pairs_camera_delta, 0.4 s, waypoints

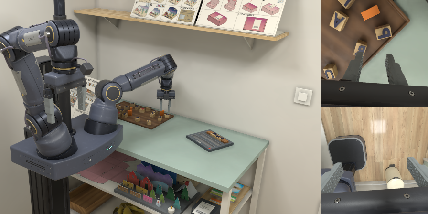R -266 14 1017, -5 93 36, -51 29 -81, 110. L 29 13 2236, -4 93 36, 100 2 7, 38. Base. Camera 892, 5 -93 -36

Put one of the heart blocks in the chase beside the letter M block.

R: position x=-1 y=+0 z=+0 | L: position x=-101 y=-33 z=+71 rotation rx=-0.7 ry=+10.6 rz=+4.1 | base forward=+1 left=+0 turn_left=+0.0
